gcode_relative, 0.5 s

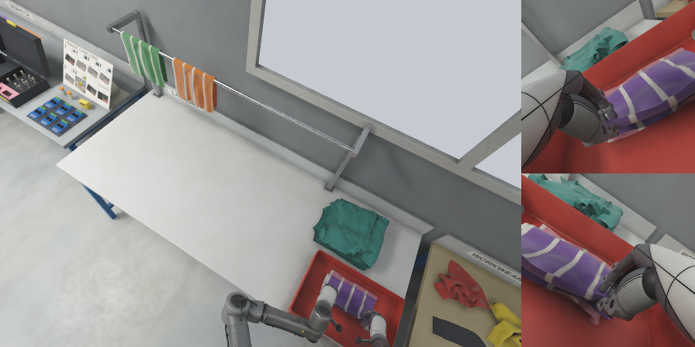R 625 -68 61, 17 11 -98, 98 1 18, 9, tips 16 38 135, 25 63 136, 7 64 135, -12 64 131. L 622 120 60, 18 -10 -98, -98 -2 -18, 6, tips 17 -40 134, 24 -62 135, 6 -62 135, -11 -62 131. Base. Camera 196 417 1461, 50 19 -84, 51 -86 11

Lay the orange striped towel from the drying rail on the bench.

T1 G91 G1 X-15.8 Y-0.7 Z0.8 A0.0 B0.0 C0.0 S15.0
T1 M100 (thumb) -0.2 -3.0 0.0
T1 M100 (index) 0.2 2.5 0.0
T1 M100 (middle) -0.2 2.7 0.1
T1 M100 (ring) 0.0 3.9 0.0
T2 G91 G1 X-15.7 Y0.3 Z0.5 A0.0 B0.5 C-0.5 S13.9
T2 M100 (thumb) -0.8 5.3 0.3
T2 M100 (index) 0.6 -3.5 0.0
T2 M100 (middle) 0.8 -3.9 -0.1
T2 M100 (ring) 0.0 -4.1 0.0
